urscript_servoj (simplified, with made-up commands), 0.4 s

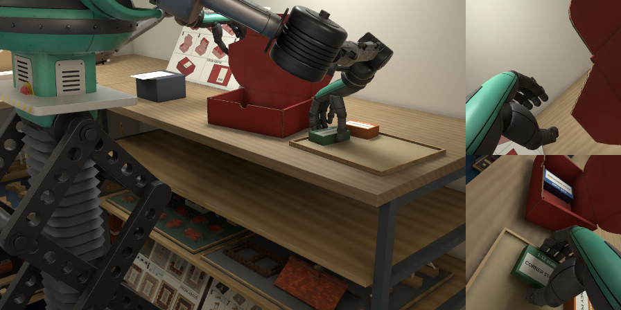R joints 55 43 -59 71 98 -68 -70, 526 -202 847, -1 0 -100, 12 99 0, 62, tips 15 8 125, 21 85 126, 4 85 125, -12 84 121, -27 86 109. L joints 24 23 -5 100 35 -50 -9, 628 227 993, 48 -15 -86, -83 25 -51, 43, tips 15 -18 125, 21 -76 125, 4 -76 125, -13 -77 122, -28 -79 109. Torso joints 306. Base. Camera -433 -971 1205, 62 71 -32, 75 -66 -1
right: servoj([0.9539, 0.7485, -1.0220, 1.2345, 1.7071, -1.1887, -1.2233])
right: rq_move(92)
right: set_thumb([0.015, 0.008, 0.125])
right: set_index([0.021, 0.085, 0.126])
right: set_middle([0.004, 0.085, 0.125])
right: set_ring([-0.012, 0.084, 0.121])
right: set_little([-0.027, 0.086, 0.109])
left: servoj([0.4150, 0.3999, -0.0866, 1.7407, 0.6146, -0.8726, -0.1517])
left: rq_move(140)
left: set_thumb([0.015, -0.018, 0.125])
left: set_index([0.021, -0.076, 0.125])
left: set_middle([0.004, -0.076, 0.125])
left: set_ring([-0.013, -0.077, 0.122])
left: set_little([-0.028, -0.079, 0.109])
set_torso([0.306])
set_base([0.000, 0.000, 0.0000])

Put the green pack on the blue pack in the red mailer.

right: rq_move(132)
right: set_thumb([0.015, 0.012, 0.125])
right: set_index([0.021, 0.077, 0.126])
right: set_middle([0.004, 0.077, 0.125])
right: set_ring([-0.012, 0.074, 0.121])
right: set_little([-0.027, 0.077, 0.110])
left: set_thumb([0.015, -0.017, 0.125])
left: set_middle([0.004, -0.076, 0.126])
set_base([0.000, 0.000, 0.0001])
